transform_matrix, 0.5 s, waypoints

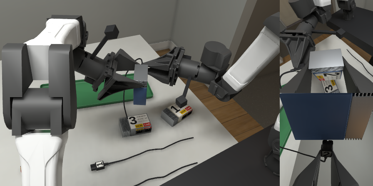R 432 -102 234, 77 64 -1, -1 3 100, 21. L 380 -43 266, -41 -77 -49, -83 53 -14, 60. Camera -41 231 667, 61 -41 -68, -50 -86 7
right matrix: -0.641 -0.010 0.768 0.432 0.767 0.029 0.641 -0.102 -0.029 1.000 -0.011 0.234; gripper: 0.021
left matrix: -0.375 -0.833 -0.408 0.380 -0.353 0.535 -0.768 -0.043 0.857 -0.144 -0.494 0.266; gripper: 0.060

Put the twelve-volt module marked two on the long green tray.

right matrix: -0.646 -0.007 0.763 0.432 0.763 0.019 0.646 -0.095 -0.019 1.000 -0.007 0.229; gripper: 0.011
left matrix: -0.375 -0.832 -0.408 0.380 -0.353 0.535 -0.768 -0.043 0.857 -0.144 -0.494 0.266; gripper: 0.050
